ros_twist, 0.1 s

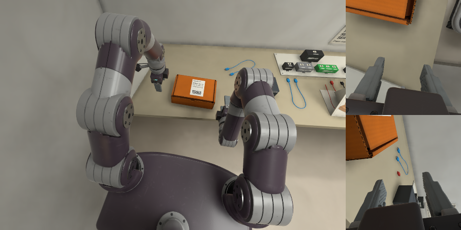R 500 -150 137, 97 4 -25, 25 0 97, 60. L 513 191 186, 13 0 -99, -99 -3 -13, 60. Base. Camera 7 14 826, 47 10 -88, 22 -98 0

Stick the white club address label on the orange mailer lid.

finished: true
